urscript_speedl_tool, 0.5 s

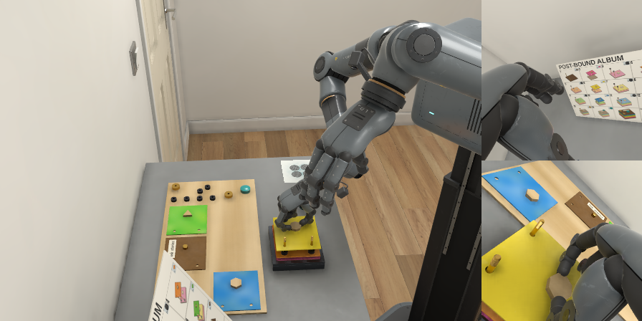R 119 939 1018, 1 100 -1, -98 1 -20, 14, tips 17 24 108, 25 64 110, 6 45 64, -14 43 56. L 139 491 635, 0 100 0, 79 0 61, 96, tips 17 13 122, 29 -106 123, 6 -107 125, -18 -107 121. Base. Camera 1858, -2 58 82, 100 3 0

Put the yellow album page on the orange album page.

speedl(in_tool([0.000, 0.001, 0.026, 0.00, 0.00, 0.00]), a=5) # right
rq_move(255) # right
set_thumb([0.000, 0.000, 0.000]) # right
set_index([0.000, 0.000, 0.000]) # right
set_middle([0.000, 0.000, 0.000]) # right
set_ring([0.000, 0.000, 0.000]) # right
speedl(in_tool([0.000, 0.000, 0.000, 0.00, 0.00, 0.00]), a=5) # left
rq_move(0) # left
set_thumb([0.000, 0.000, 0.000]) # left
set_index([0.000, 0.000, 0.000]) # left
set_middle([0.000, 0.000, 0.000]) # left
set_ring([0.000, 0.000, 0.000]) # left
set_base([0.000, 0.000, 0.000])
